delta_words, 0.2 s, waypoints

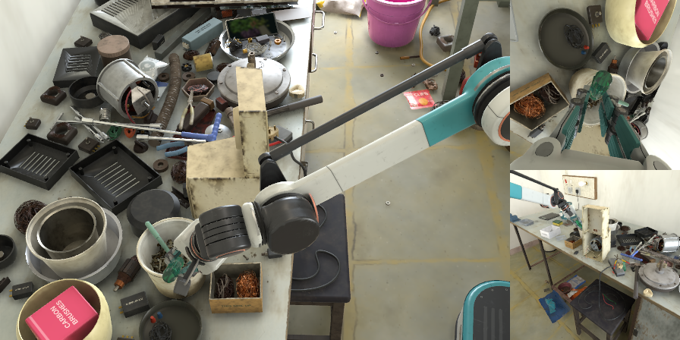R -191 968 671, -41 83 38, -68 -55 48, 25. Camera 1114, -4 73 68, 100 5 0

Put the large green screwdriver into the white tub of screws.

R right 1 down 2 away 2 tipleft 1 close 11
